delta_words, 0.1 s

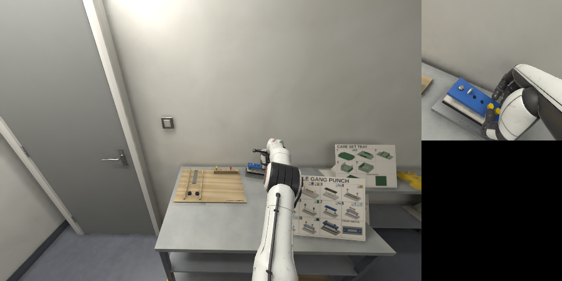R 391 670 857, 0 100 1, 23 -1 97, 11, tips 24 45 154, 24 93 156, 9 62 102, -14 58 91, -30 56 82. Base. Camera 756, 0 46 89, 100 0 0

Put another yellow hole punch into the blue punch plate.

R right 0 tipaway 0 close 2t500502500i500498499m500500495r500500496l501501496 B500500500
